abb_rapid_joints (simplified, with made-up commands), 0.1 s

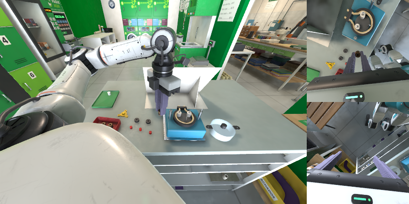R joints -27 125 49 99 -56 100 -145, 397 -333 1138, 0 0 -100, 0 100 0, 128. L joints 101 66 -80 121 -76 104 49, 366 280 1020, 1 0 -100, -15 -99 0, 20. Torso joints 344. Base. Head 48 39. Camera 128 64 1324, 52 58 -63, 74 -67 0
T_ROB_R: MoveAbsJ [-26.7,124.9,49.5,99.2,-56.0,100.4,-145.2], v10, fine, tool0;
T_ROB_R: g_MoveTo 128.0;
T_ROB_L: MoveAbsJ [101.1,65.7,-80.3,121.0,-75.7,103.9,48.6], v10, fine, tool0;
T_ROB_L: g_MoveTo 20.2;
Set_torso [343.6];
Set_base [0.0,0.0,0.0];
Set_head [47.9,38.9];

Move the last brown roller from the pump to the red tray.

T_ROB_L: MoveAbsJ [100.4,76.1,-79.0,128.2,-74.6,104.9,46.5], v500, fine, tool0;
T_ROB_L: g_MoveTo 10.4;
Set_base [0.0,-0.1,0.0];
